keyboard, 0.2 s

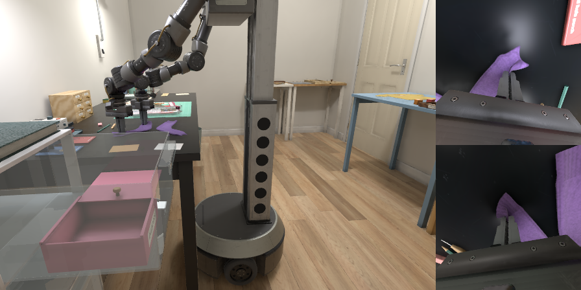R -392 299 1287, 0 100 0, 96 0 -28, 4. L -445 299 1106, 0 100 0, -96 0 28, 2. Base. Camera 1074, 0 32 95, 100 1 0

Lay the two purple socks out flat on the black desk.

R> d5 r17 s2 z2 L> d5 r18 s1 x2
